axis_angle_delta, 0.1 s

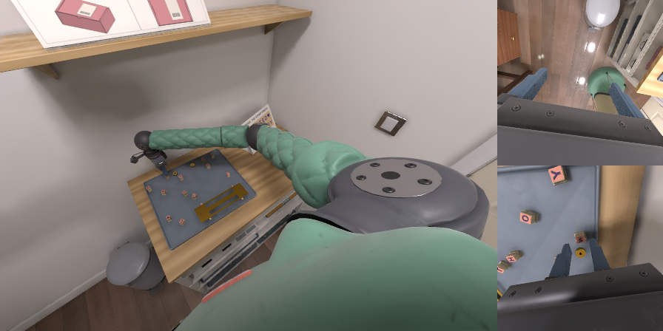R 847 -48 67, -1 0 -100, 99 11 -1, 33. L 523 507 284, 0 0 -100, 0 -100 0, 110. Base. Head -38 49. Camera 124 -42 782, 50 -41 -76, -62 -78 1

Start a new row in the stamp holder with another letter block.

right position: 0.1 0.1 -0.5; rotation: 0.41 -0.75 0.52 0.3
left position: 0.0 0.0 0.0; rotation: 0.21 -0.94 0.26 0.1
base: 0.0 0.0 0.0
head: 0.1 0.0
